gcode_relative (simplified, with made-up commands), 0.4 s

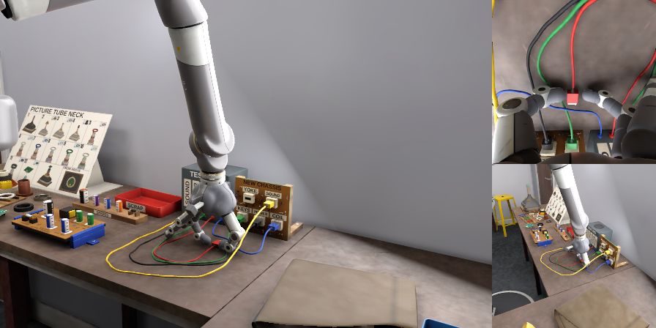R 611 -66 5, 11 5 -99, -16 99 3, 28, tips 0 -27 158, 30 125 157, 0 24 160, -30 125 157. Base. Camera -124 -789 465, 74 63 -23, 66 -75 3

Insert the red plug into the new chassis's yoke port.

G91 G1 X-0.2 Y0.5 Z-0.6 A0.0 B0.0 C0.0 S18.6
M100 (thumb) 0.0 4.5 0.4
M100 (middle) 0.0 -5.1 0.0
